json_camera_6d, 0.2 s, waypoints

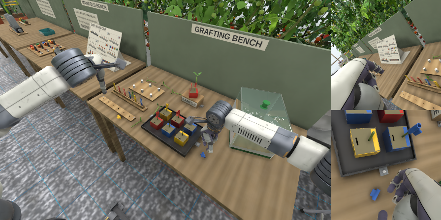R 185 176 685, 7 97 24, -1 -24 97, 22, tips 17 21 106, 17 73 108, 6 43 74, -10 40 66, -21 39 60. L -236 -123 579, -9 37 92, 21 91 -35, 72, tips 15 13 123, 15 -105 123, 6 -43 74, -10 -40 66, -22 -39 59. Base. Head 15 45. Camera 665, 0 -71 -71
{"right": {"position": [0.185, 0.176, 0.685], "rotation": [-0.998, 0.068, 0.006, -0.011, -0.241, 0.970], "gripper": 0.022, "thumb": [0.017, 0.021, 0.106], "index": [0.017, 0.073, 0.108], "middle": [0.006, 0.043, 0.074], "ring": [-0.010, 0.040, 0.066], "little": [-0.021, 0.039, 0.060]}, "left": {"position": [-0.236, -0.123, 0.579], "rotation": [0.973, -0.166, 0.159, 0.213, 0.912, -0.350], "gripper": 0.072, "thumb": [0.015, 0.013, 0.123], "index": [0.015, -0.105, 0.123], "middle": [0.006, -0.043, 0.074], "ring": [-0.010, -0.040, 0.066], "little": [-0.022, -0.039, 0.059]}, "base": [0.000, 0.000, 0.000], "head": [0.258, 0.784]}

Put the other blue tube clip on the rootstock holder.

{"right": {"position": [0.187, 0.174, 0.689], "rotation": [-0.892, -0.006, 0.453, 0.402, -0.472, 0.785], "gripper": 0.023, "thumb": [0.017, 0.020, 0.107], "index": [0.017, 0.074, 0.108], "middle": [0.007, 0.043, 0.073], "ring": [-0.010, 0.040, 0.066], "little": [-0.021, 0.039, 0.060]}, "left": {"position": [-0.236, -0.122, 0.579], "rotation": [0.973, -0.166, 0.159, 0.213, 0.912, -0.350], "gripper": 0.073, "thumb": [0.015, 0.012, 0.123], "index": [0.016, -0.106, 0.123], "middle": [0.006, -0.043, 0.074], "ring": [-0.010, -0.040, 0.065], "little": [-0.022, -0.039, 0.059]}, "base": [0.000, -0.001, 0.000], "head": [0.244, 0.784]}
